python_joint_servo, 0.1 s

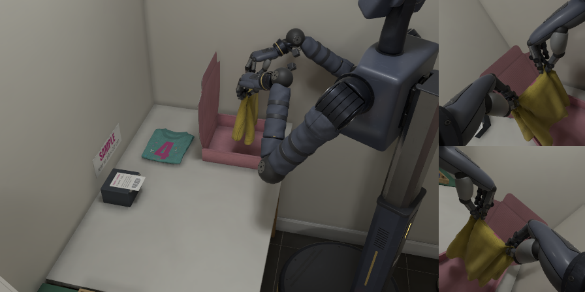R joints 35 23 -27 104 56 -68 -10, 569 -55 321, 16 32 -94, 62 71 34, 0, tips 14 39 124, 22 52 126, 3 55 126, -13 47 122, -28 49 109. L joints 26 13 -40 126 -9 -93 45, 515 57 322, 34 -8 -94, -94 -4 -34, 0, tips 19 -41 124, 23 -54 127, 7 -50 125, -13 -47 122, -28 -49 109. Torso joints 812. Base. Camera -366 1229 1264, 51 -58 -63, -75 -66 0
right.servo_j([0.614, 0.408, -0.467, 1.820, 0.984, -1.182, -0.170])
right.gripper.move(0.000)
right.move_thumb(0.014, 0.039, 0.124)
right.move_index(0.022, 0.052, 0.126)
right.move_middle(0.003, 0.055, 0.126)
right.move_ring(-0.013, 0.047, 0.122)
right.move_little(-0.028, 0.049, 0.109)
left.servo_j([0.454, 0.222, -0.704, 2.205, -0.163, -1.627, 0.777])
left.gripper.move(0.000)
left.move_thumb(0.019, -0.041, 0.124)
left.move_index(0.023, -0.054, 0.127)
left.move_middle(0.007, -0.050, 0.125)
left.move_ring(-0.013, -0.047, 0.122)
left.move_little(-0.028, -0.049, 0.109)
torso.move(0.812)
base.move(0.000, 0.000, 0.000)

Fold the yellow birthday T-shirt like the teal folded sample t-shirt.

right.servo_j([0.557, 0.410, -0.471, 1.938, 0.857, -1.195, -0.027])
right.move_thumb(0.021, 0.079, 0.101)
right.move_index(0.018, 0.027, 0.113)
right.move_middle(0.005, 0.042, 0.119)
left.servo_j([0.430, 0.282, -0.669, 2.256, -0.062, -1.577, 0.728])
left.move_thumb(0.021, -0.079, 0.101)
left.move_index(0.018, -0.026, 0.113)
left.move_middle(0.005, -0.040, 0.119)
